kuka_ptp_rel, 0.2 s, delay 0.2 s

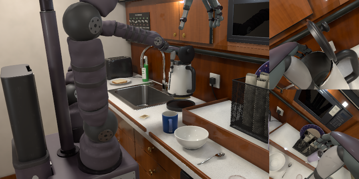R joints 2 -13 30 88 -26 78 22, 434 -225 470, 0 0 -100, 100 0 0, 114, tips 15 -24 137, 21 109 141, 4 109 141, -13 110 136, -28 111 118. L joints 16 21 18 92 -34 20 20, 734 303 193, 23 -17 -96, -97 -4 -23, 114, tips 14 24 137, 21 -109 141, 4 -109 140, -13 -106 137, -27 -103 121. Torso joints 525. Camera -158 -970 526, 40 87 -29, 90 -43 -6

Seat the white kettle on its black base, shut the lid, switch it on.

L: PTP_REL {A1 -0.29, A2 0.61, A3 -1.27, A4 1.00, A5 -0.35, A6 -1.91, A7 0.22}
L: GRIP(102.7)
L: SET_thumb({thumb_x 1.0, thumb_y -0.4, thumb_z 0.1})
L: SET_index({index_x -0.1, index_y 0.9, index_z -0.1})
